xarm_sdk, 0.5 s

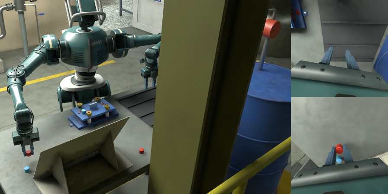R 589 -425 47, 0 -1 -100, 0 100 -1, 22. L 363 299 167, -1 0 -100, -6 100 0, 41. Base. Camera 1831 -435 1041, -78 38 -50, 40 91 6
right.set_servo_cartesian([589.0, -425.4, 46.8, -179.6, -0.2, -179.9])
right.set_gripper_position(169)
left.set_servo_cartesian([363.2, 298.8, 167.2, 179.8, -0.4, -176.8])
left.set_gripper_position(313)
base.move(0.0, 0.0, 0.0)

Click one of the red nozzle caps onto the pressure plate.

right.set_servo_cartesian([520.1, -341.5, 84.1, -179.8, -0.3, -179.9])
right.set_gripper_position(83)
left.set_servo_cartesian([362.9, 299.0, 167.0, 179.8, -0.3, -176.8])
base.move(0.0, -0.2, 0.0)
